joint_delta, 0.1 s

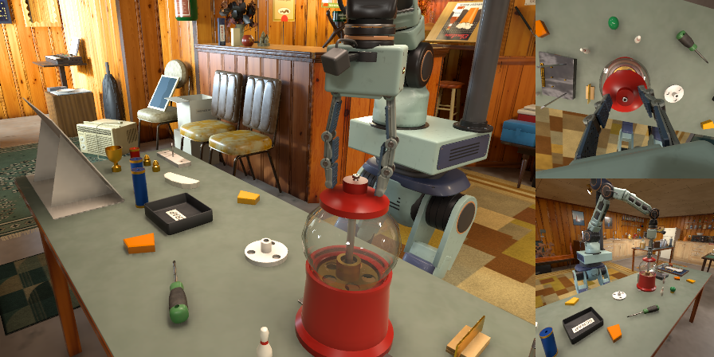R joints -17 27 21 94 -12 61 9, 459 279 280, 1 0 -100, 54 -84 1, 59. Torso joints 380. Base. Camera 864 665 486, -51 -78 -36, -84 55 0

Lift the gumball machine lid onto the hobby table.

R500500500500500500500460 B500500500
